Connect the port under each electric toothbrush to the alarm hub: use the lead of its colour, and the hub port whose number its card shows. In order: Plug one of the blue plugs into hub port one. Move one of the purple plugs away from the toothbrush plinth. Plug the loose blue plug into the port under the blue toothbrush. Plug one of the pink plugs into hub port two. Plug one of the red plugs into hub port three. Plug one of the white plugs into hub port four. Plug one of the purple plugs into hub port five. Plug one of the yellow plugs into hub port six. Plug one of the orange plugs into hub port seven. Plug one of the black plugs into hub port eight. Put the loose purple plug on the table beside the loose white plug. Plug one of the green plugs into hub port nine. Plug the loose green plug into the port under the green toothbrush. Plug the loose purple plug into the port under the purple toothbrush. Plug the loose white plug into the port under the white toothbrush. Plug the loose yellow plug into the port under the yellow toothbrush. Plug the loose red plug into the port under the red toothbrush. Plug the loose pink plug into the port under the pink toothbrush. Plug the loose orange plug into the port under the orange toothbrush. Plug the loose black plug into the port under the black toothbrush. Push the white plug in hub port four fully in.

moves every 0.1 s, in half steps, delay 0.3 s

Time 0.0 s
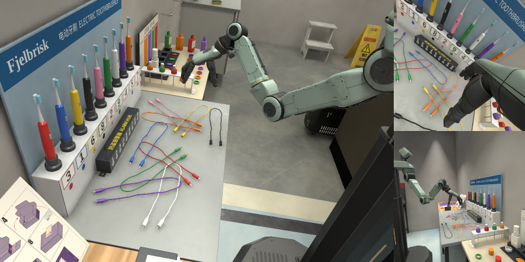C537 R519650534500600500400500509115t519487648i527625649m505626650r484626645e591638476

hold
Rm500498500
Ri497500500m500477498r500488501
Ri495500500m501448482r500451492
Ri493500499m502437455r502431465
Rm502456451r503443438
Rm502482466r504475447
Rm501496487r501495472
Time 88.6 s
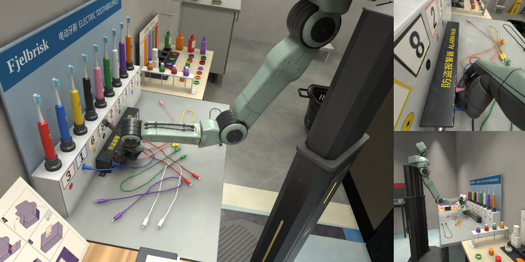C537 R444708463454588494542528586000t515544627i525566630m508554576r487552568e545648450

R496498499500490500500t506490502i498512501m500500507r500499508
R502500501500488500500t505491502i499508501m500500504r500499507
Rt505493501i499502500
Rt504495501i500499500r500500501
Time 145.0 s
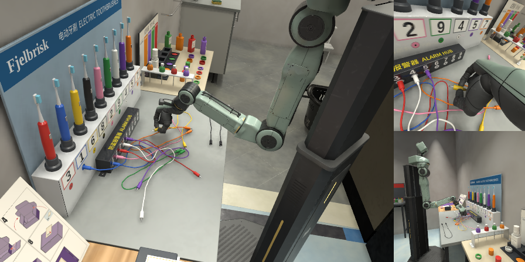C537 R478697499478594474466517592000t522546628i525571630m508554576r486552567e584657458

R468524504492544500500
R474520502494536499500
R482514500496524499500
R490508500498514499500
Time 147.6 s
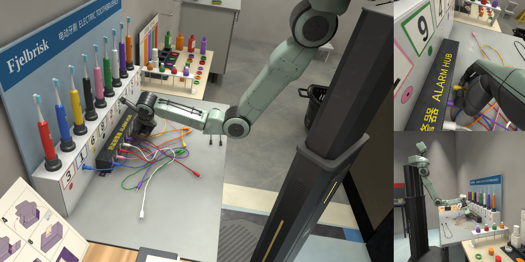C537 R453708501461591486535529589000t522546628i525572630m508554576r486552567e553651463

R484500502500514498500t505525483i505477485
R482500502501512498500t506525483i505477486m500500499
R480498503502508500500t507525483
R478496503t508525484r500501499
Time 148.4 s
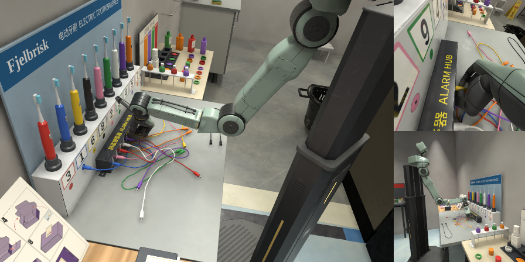C537 R450708501460591491545528585000t518547627i524571629m508554576r486551568e547649463

R492498500t500500499i500499500
R494498499498496500500t500499500i500499500
R496500499500492500500i500500499
R500500498500488500500t501499500i500500499
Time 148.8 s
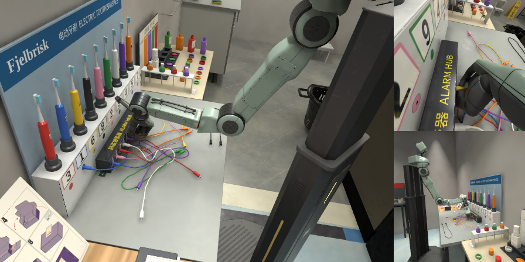C537 R450708501460591491545528585000t518547628i524571629m508554576r486552567e547649463

R501500498500486500500t501499500
Rt501494500i500503500m500500501r500500501
Rt502490501i499507500m500499506r500498505
Rt503492501i499508501m500500507r500499506
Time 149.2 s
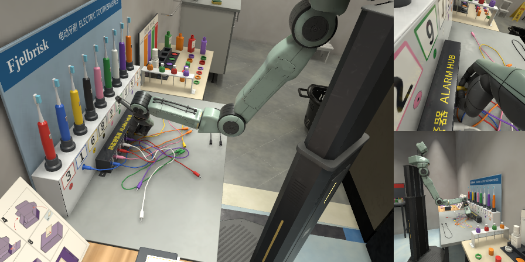C537 R449708501461591488539529588000t518545628i524573629m508554576r486552567e548649464

Ri499504501m500500507r500499506
Rt502498501i500499501m500500507r500499506
R504492501i500497500m500499506r500498505
R506484501t501498500r500498504
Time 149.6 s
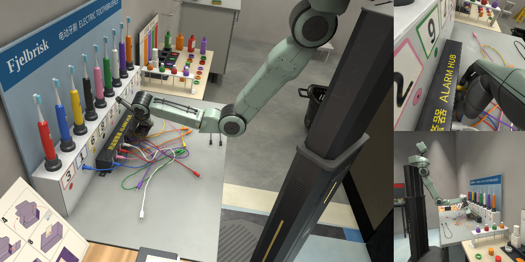C537 R450708501461591487537528588012t521536628i523581630m508553583r487551573e549649464

R513476501t501499500i500499500
R518472500
R520476499r500500501
R518484498
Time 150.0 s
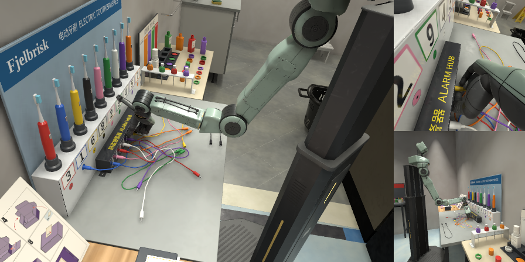C537 R451706501461591487537528588012t522534629i523578630m508552589r487548579e550650463

R510492498
R502498500
hold
hold
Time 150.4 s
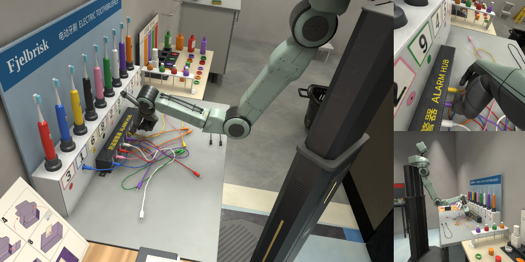C537 R455701501461591487537528588012t522534629i523578630m508552589r487548580e553651463

hold
hold
R500502500e502490500
Re502480500
Re504472499
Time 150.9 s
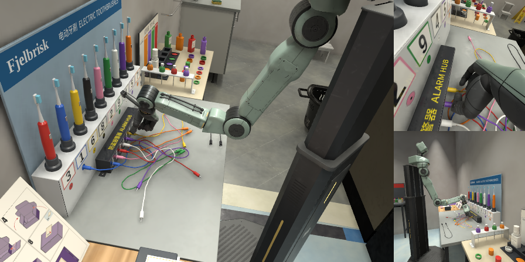C537 R455701501461591487537528588012t522534629i523578630m508552589r487548580e553651463

Re504468499
Re502464500
Re502464500
R500500500e502468500
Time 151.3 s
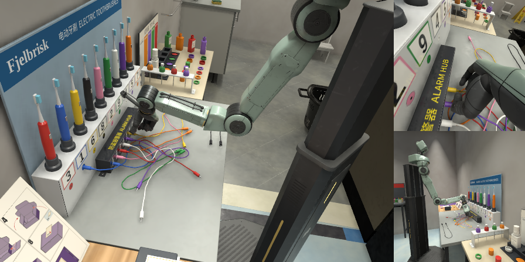C537 R455701501461591487537528588012t523534629i523578630m508552589r487548580e554645463

R500498500e500474500
Re500480500
hold
hold
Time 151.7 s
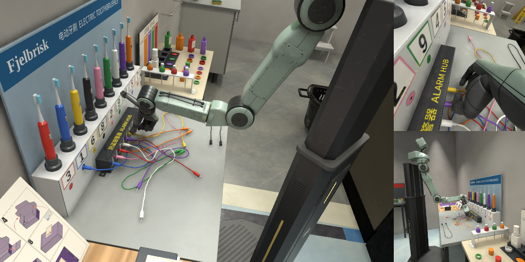C537 R455701501461591487537528588012t523534629i523578630m508552589r487548580e554640463

hold
hold
R510490500500498500500
R522480499500496500500
R535472502500486500500
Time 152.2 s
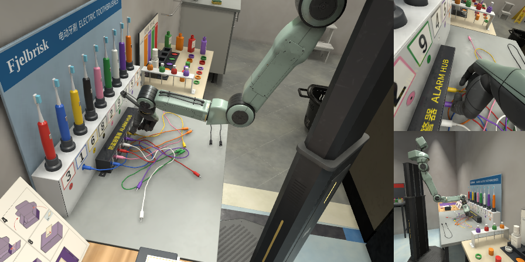C537 R455701501461591487537528588012t523534629i523578630m508552589r487548580e554637463

R542470504502474500500
R539474509501458498500
R532482515503446497500
R525488519504442499500
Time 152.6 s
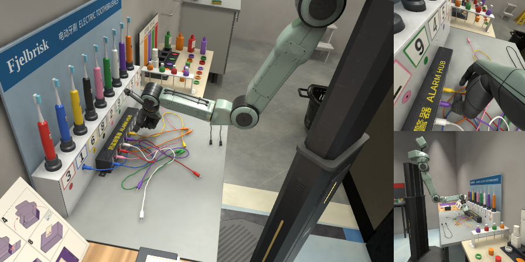C537 R459697501462591485533528590012t523534629i523578630m508552589r487548580e559639462

R521494518506442499500
R518496516506442499500
R518498516504444499500
R518498516504444501500
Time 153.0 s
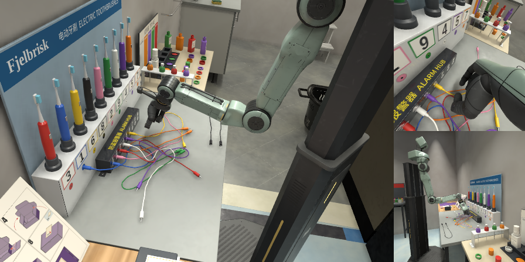C537 R467693503471592475497526597012t523534629i523578630m508552589r487548580e570641462

R518498516506444501500
R518500516506444501500
R518500514504444501500
R518500514505444503500
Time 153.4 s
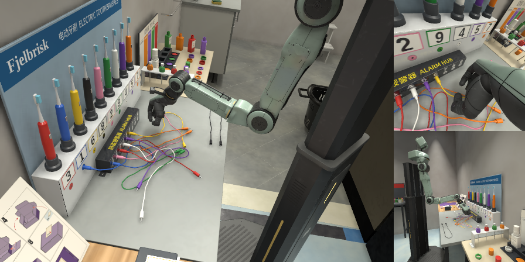C537 R472692506484593468456522587012t523534629i523578630m508552589r487548580e575642463

R518500516505444503500
R518498516505442503500
R520500514505440503500
R520500516503440503500
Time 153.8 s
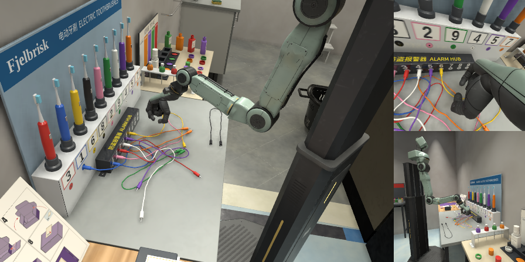C537 R476692510497595468423518561012t523534629i523578630m508552589r487548580e575642465

R520500516503438503500
R523498517503434503500
R525500517501430506500
R525500519501426506500
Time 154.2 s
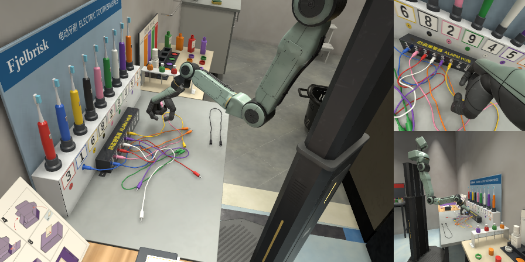C537 R481692513508596472403514521012t523534629i523578630m508552589r487548580e571641471

R527500518501422506500
R527502518499422504500
R527506518499424504500
R527514518497428505500
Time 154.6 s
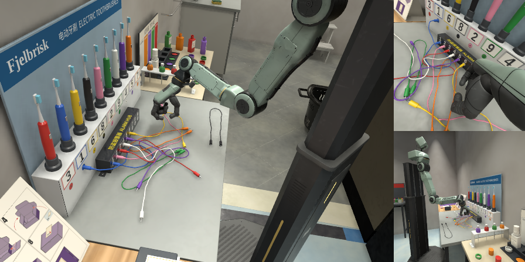C537 R487692517516597481406510468012t523534629i523578630m508552589r487548580e564637481

R527522516497432503500
R524530515497434503500
R522534513497436503500
R522532513497442503500
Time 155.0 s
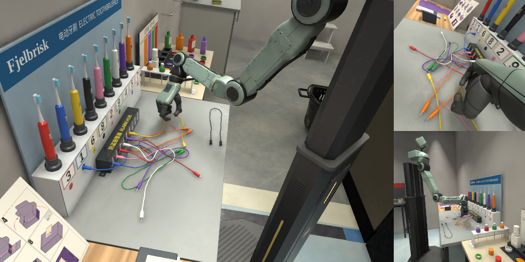C537 R493694522519598491438505421012t523534629i523578630m508552589r487548580e555631491

R517528512499452502500
R512520507498466500500
R507510504500478500500
R503504503
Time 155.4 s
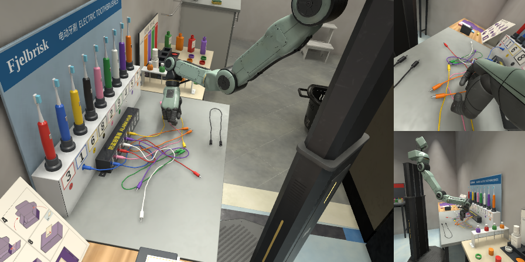C537 R498701525519598497482501402012t523534629i523578630m508552589r487548580e546624499

R502502500500498500500
hold
hold
hold
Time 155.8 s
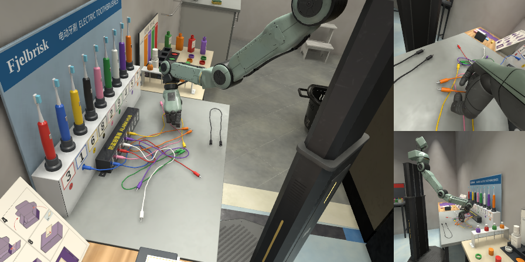C537 R500704527519598500500500400012t523534629i523578630m508552589r487548580e543622500

R508506500
R516514500500500498500
R529522499501500496500
R533528498501500496500
R526532498
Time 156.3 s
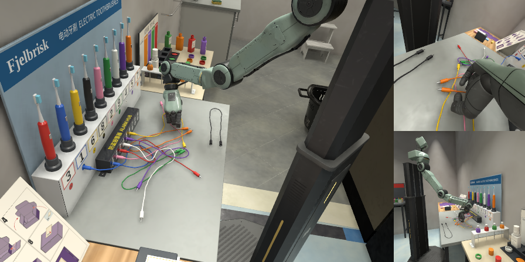C537 R501705527519598500500500400012t523534629i523578630m508552589r487548580e543622500

R516528500500500498500
R506522501
R500514500
hold
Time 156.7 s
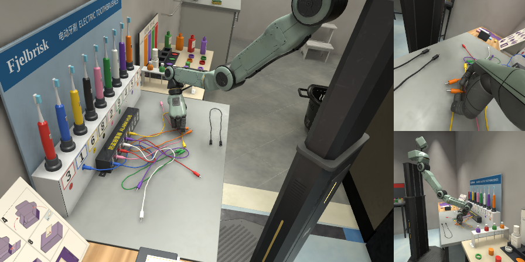C537 R507711526521598500500500400012t523534629i523578630m508552589r487548580e545623500

Rt499500500
Rt499501500i500498500
Rt499505500i500495500
hold
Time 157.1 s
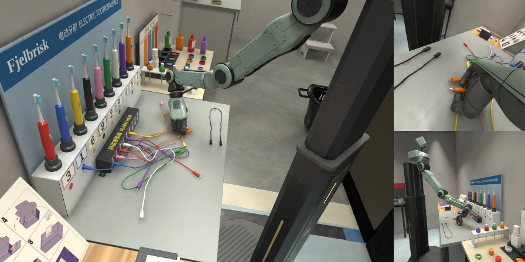C537 R508714527522598500500500400012t523534628i523578630m508552589r487548580e544621502

Ri501495500
Ri501495500
Ri501495500
Rt500501500i500495500
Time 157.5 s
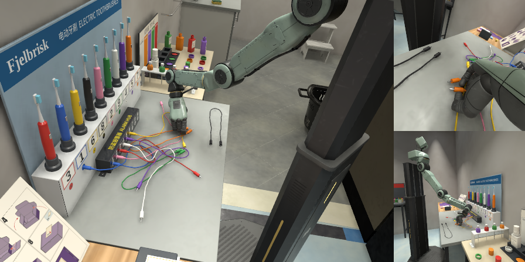C537 R508714527522598500500500400006t522538628i524575630m508552589r487548580e544622502

Rt500503500i500495500
Rt500501500i500498499
R502504500t501505498i501494497m500500498r500501497
Rt501509496i502491495m500500496r500500496
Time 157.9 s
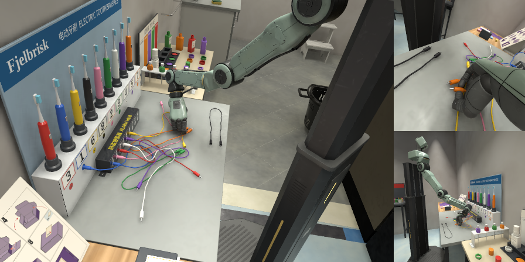C537 R508714527522598500500500400002t522540628i524570631m508552589r487548580e544622502

Rt501510496i502490495
Rm500500496r500500497
Rm500500496r500500497
Rt501510496m500500496r500500497
